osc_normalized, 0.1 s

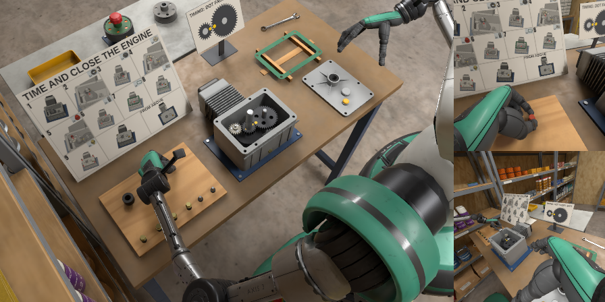R 370 -306 1128, -30 64 -71, 91 42 0, 96, tips 15 -12 123, 21 106 124, 4 106 125, -13 107 122, -28 104 102. L 530 259 908, 4 -50 -87, -100 -8 0, 1, tips 15 -34 124, 16 -57 126, 7 -44 74, -10 -40 66, -21 -39 59. Base. Camera 5 471 1926, 39 -32 -87, -63 -78 0

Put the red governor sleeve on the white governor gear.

[0.000, 0.000, 0.000, 0.000, 0.000, 0.000, -1.00, 0.000, 0.000, 0.000, 0.000, 0.000, 0.000, 0.000, 0.000, 0.000, 0.000, 0.000, 0.000, 0.000, 0.000, 0.000, 0.002, 0.002, 0.020, 0.000, 0.000, 0.000, 1.00, 0.000, 0.000, 0.000, 0.000, 0.000, 0.000, 0.000, 0.000, 0.000, 0.000, 0.000, 0.000, 0.000, 0.000, 0.000, 0.000, 0.000, 0.000]
